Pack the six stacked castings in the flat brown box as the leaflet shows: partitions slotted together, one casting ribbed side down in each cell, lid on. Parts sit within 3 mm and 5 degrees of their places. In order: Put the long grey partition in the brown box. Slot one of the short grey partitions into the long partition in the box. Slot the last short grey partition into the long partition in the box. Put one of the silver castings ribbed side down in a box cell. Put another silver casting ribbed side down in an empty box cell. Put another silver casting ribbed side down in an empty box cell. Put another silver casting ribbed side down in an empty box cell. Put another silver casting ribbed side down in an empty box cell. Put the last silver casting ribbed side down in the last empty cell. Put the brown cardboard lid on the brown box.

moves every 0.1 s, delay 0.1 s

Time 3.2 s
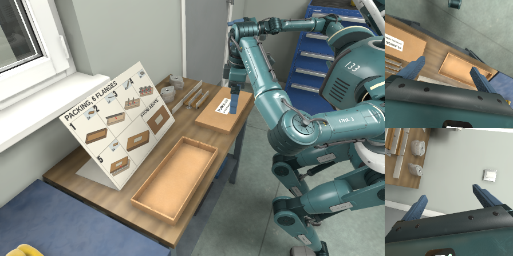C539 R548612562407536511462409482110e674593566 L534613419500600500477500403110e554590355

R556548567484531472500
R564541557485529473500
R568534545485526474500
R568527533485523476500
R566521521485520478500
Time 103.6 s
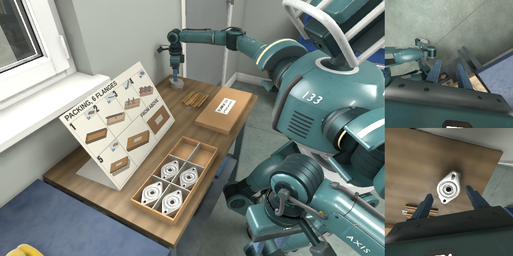C539 R478660553500600499504501600080e548598527 L539631312500600500402500479037e595593265

hold
hold
hold
R500509499500499500496
R500518499
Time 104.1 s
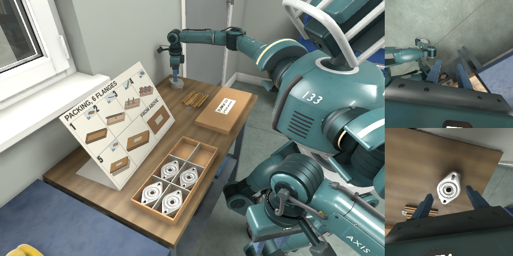C539 R478661553500600500504500600077e548599527 L539631312500600500402500479037e595593265

R499520500
R499516500
R500509500
hold
R501500500
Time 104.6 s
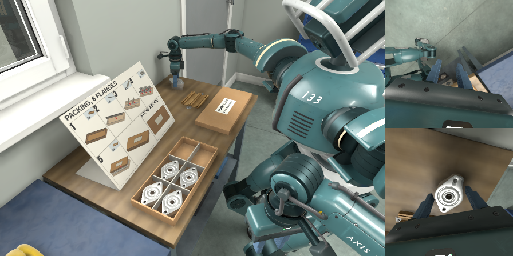C539 R478668553500600500503500600076e547600527 L539631312500600500402500479037e595593265

R501500500500500500460
R500500500500500500460
R500500500500500500460
R500500500500500500460
R500500500500500500490
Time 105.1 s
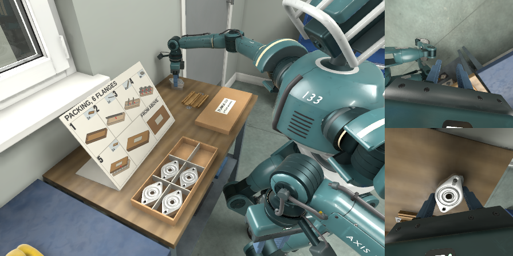C539 R478668553500600500503500600063e547600527 L539631312500600500402500479037e595593265

R500500500500500500490
R500496500500500500490
R500489500
R500482500
R500477500
R500481500
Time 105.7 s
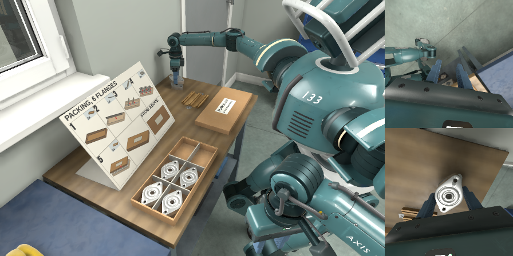C539 R478661553500600500503500600063e548599527 L539631312500600500402500479037e595593265

hold
R500499500
hold
hold
R504496487500503500500
R510494472500506500500
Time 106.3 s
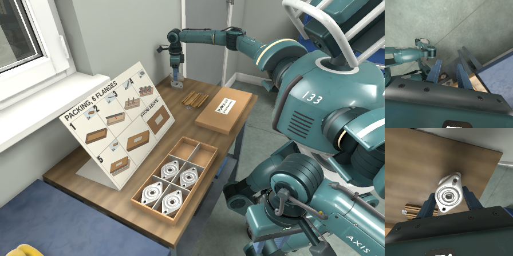C539 R478659553500600499504501600063e550598528 L539631312500600500402500479037e595593265

R515492462500509500500
R517492455500511500500
R517493452499511499500
R516495450499512499500
R515496450499512500500
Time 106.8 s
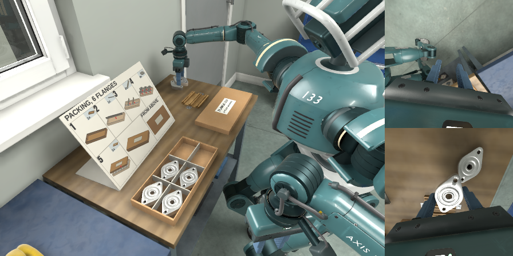C539 R486655529500600500523500597063e561591531 L539631312500600500402500479037e594593265

R514497450499512500500
R512497449499512499500
R511498449500512499500
R510498448500512500500
R508499448499512500500
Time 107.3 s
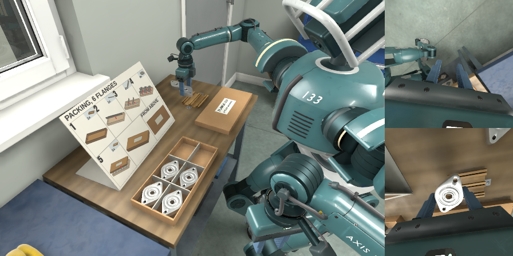C539 R493654501500600501545499590063e561591531 L539631312500600500402500479037e594593265

R506499449499511500500
R505500448499511500500
R504499449500512500500
R503500449500512499500e465519487
R501500448499512499500e461519481
